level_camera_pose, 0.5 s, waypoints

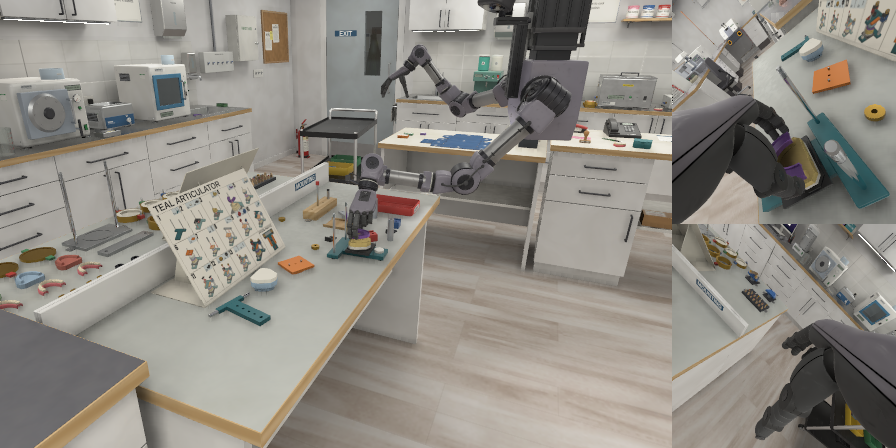R 291 231 2289, 0 100 0, -99 0 16, 96, tips 15 -12 123, 26 105 124, 5 106 125, -16 106 122, -40 102 103. L 69 570 1365, -2 100 -2, 33 2 94, 63, tips 15 -7 124, 24 -86 125, 5 -85 125, -12 -43 55, -28 -41 51. Base. Camera 650, 0 37 93, 100 0 0
R573558822500600500401500516096t500500500i500500500m500500500r500500500l500500500 L517643591498600498533502594063t500500500i500500500m500500500r500500500l500500500 B500500500

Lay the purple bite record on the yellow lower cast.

L517643591499600499534502594070t500505500i501496500m500496500l500501501
